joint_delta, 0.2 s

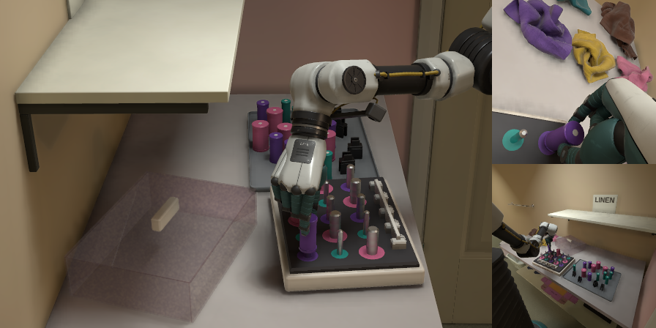R joints 31 5 70 29 -73 -42, 586 -207 111, 0 0 -100, 78 62 0, 13, tips 15 27 124, 15 64 126, 7 45 62, -10 42 56, -22 42 51. Torso joints 435. Base. Camera 1256 706 826, -46 -75 -47, -85 53 -3

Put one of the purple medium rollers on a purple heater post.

R502499476503519489487t501513497i502487496m500500500r500500500l500500500 B500500500
